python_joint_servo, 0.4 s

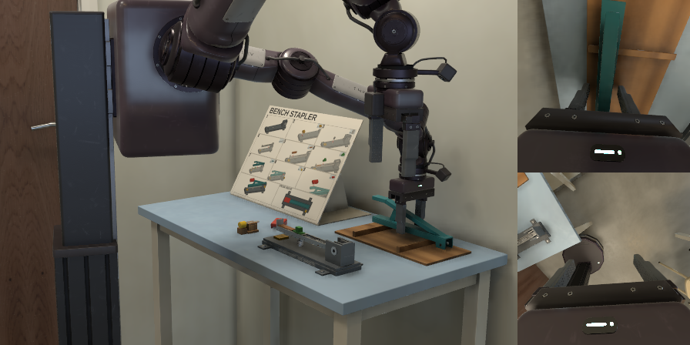R joints -15 127 25 128 -70 31 147, 376 -292 290, 0 0 -100, 0 -100 0, 110. L joints 82 -3 -139 22 -58 40 -119, 654 157 31, -1 0 -100, -94 -34 1, 52. Torso joints 761. Base. Camera -126 -1305 506, 26 94 -21, 96 -26 0
right.servo_j([-0.262, 2.222, 0.432, 2.243, -1.216, 0.536, 2.572])
right.gripper.move(0.110)
left.servo_j([1.426, -0.061, -2.433, 0.376, -1.014, 0.699, -2.084])
left.gripper.move(0.052)
torso.move(0.761)
base.move(0.000, 0.000, 0.000)

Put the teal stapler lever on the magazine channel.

right.servo_j([-0.262, 2.222, 0.432, 2.242, -1.216, 0.536, 2.571])
left.servo_j([1.432, -0.049, -2.405, 0.395, -1.023, 0.669, -2.093])
left.gripper.move(0.015)
